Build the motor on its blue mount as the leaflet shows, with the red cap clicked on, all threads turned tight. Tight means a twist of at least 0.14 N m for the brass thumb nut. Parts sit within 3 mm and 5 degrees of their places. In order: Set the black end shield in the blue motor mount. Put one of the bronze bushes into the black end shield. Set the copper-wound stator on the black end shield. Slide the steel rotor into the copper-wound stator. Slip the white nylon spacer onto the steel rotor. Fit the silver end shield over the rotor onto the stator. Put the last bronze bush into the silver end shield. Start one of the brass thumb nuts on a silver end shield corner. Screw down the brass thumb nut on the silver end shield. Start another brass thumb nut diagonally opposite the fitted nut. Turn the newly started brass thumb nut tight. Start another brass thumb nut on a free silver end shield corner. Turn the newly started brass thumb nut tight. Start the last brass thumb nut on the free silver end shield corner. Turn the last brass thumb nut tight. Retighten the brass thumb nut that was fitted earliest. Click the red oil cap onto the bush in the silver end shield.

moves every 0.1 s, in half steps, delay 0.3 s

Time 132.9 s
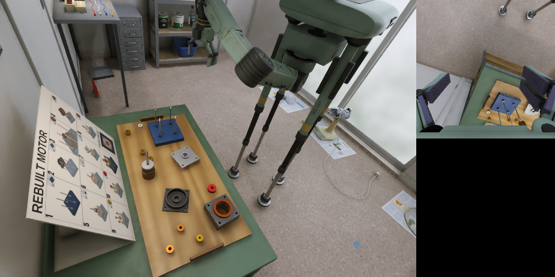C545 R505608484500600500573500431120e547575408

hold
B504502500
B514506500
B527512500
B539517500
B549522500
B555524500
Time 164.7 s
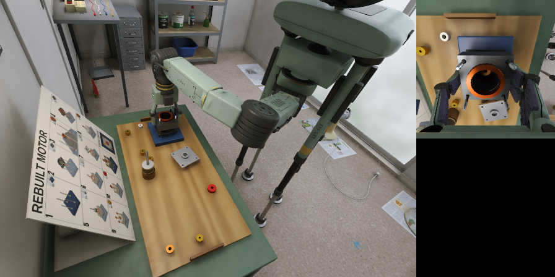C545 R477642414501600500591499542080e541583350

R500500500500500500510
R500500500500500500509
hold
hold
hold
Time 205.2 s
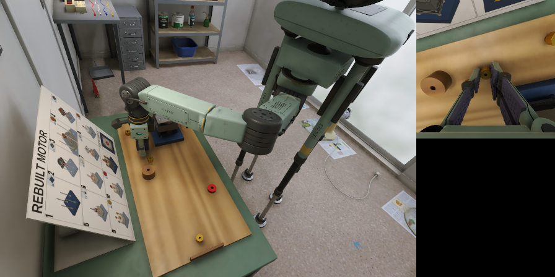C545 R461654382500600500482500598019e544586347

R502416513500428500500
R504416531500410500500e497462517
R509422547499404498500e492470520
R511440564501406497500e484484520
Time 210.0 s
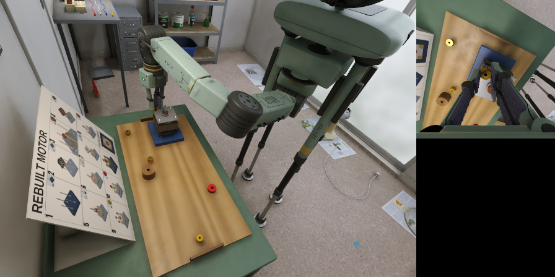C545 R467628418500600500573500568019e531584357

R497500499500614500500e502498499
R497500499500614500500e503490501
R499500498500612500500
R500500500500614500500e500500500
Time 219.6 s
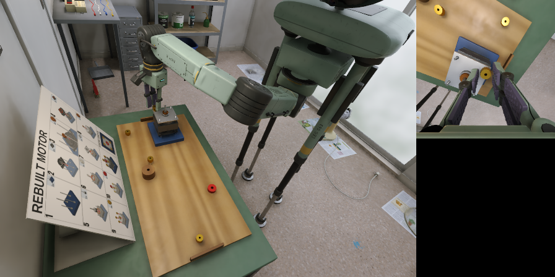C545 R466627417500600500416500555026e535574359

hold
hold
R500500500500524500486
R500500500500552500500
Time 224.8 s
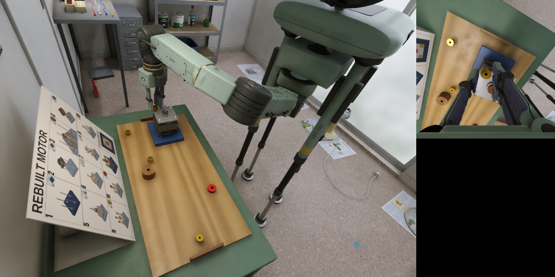C545 R466627418500600500565500576026e534574359

R500500500500378500500e496510498
R500500500500376500500e500500500
R500500500500382500500
R502500499500426500500
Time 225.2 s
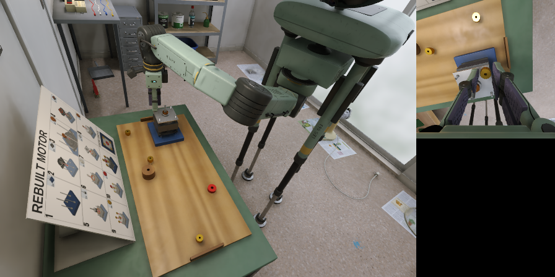C545 R466628418500600500470500595026e535574359

R500498500500474500500
hold
hold
R500500500500524500486
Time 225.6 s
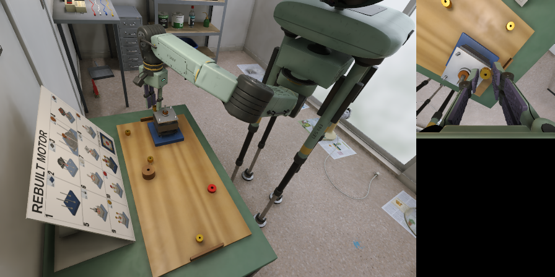C545 R466627417500600500413500549026e535572359

R500500500500554500500
R500500500500586500500
R500500500500608500500
R500500500500620500500
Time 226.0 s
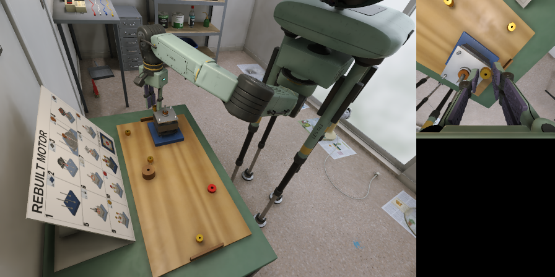C545 R466627417500600500414500552025e535572359

R500500500500622500500
R500500500500624500500
R500500500500624500504e489538495
R500500500502624499500
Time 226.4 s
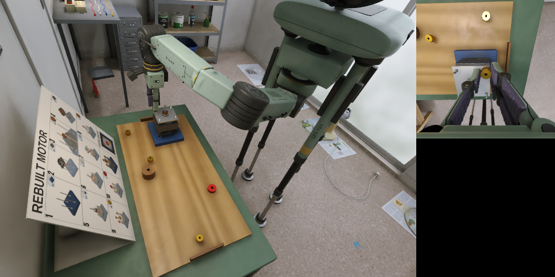C545 R466627417500600500471500596019e533578358

R499500498502622499500e500500500
R499500498500624500500
R499500498500622500500
R499500498500624500500e501494502
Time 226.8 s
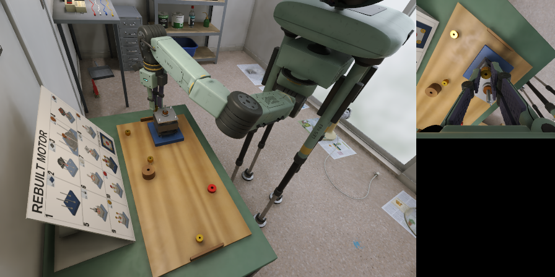C545 R466627418500600500556500583019e531585357

R499500498500622500500
R499500498498622501500
R499500498498622501500e499492503
R499500498500620500500
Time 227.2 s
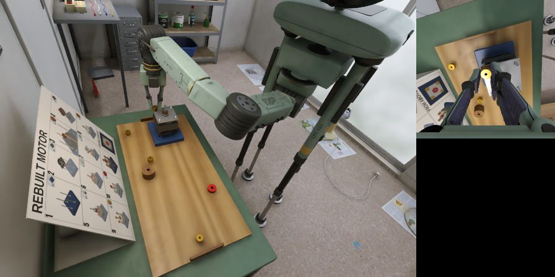C545 R466627418500600501600500507019e531584357

R499500498500624500500e498500501
R499500498500622500500e503490501
R499500498500620500500
R499500498501620502500
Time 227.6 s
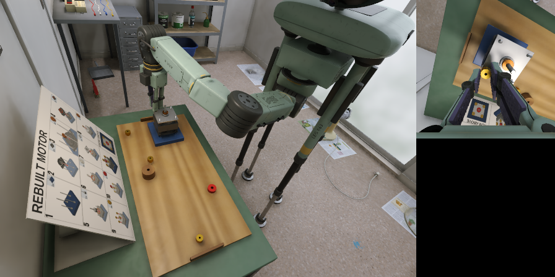C545 R466627418500600500568500427019e531584357

R499500498501616502500
R497500499498576501500
R497500499498530501500
hold
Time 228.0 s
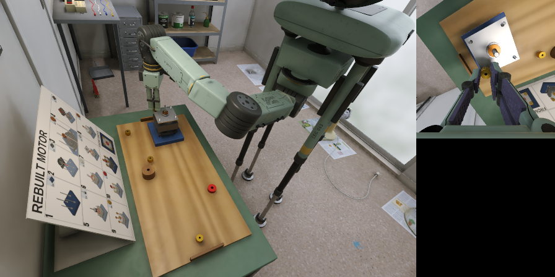C545 R467627418501600500486500401019e531585357

hold
R500500500500500500500
hold
hold
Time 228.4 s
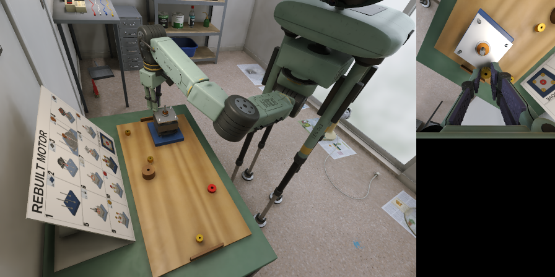C545 R467627418500600500453500412019e530587357

hold
R498500501500474500510
R498500501500444500507
R498500501500416500500
R500500500500396500500
R500498500500386500500
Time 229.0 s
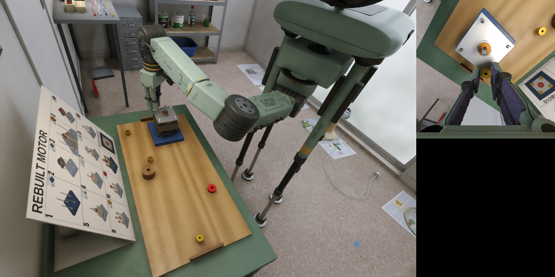C545 R467627418500600500459500409020e530587357

R500500500500386500500
R499500498498382501500
R499500498500386500500
R500498500501386502500
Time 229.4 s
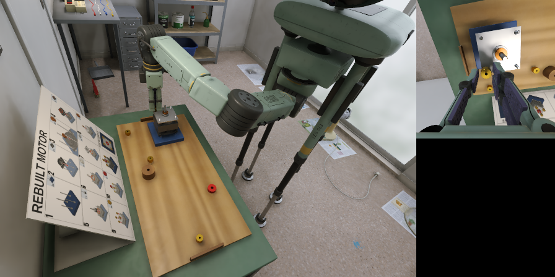C545 R466627418501600500539500408026e531582358

R500500500500386500500
R500500500500386500500
R500500500500384500500e503494501
R500500500500382500500
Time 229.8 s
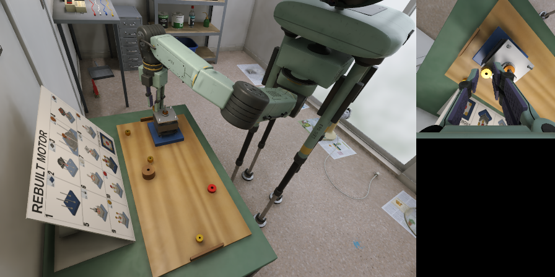C545 R466627418500600500595500468026e533577358

R500500500500384500500e498510497
R500498500498382501500e499504498
R500500500500384500500e502498499
R500500500500382500500e500502500
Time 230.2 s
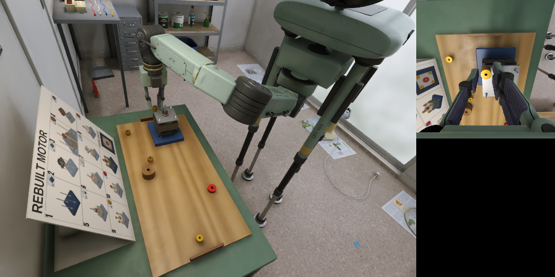C545 R466628418500600500587500550026e534573359

R500500500500384500500
R500500500500382500500e500502500
R502498499498382501500e502502496
R502502499500386500500e499502498
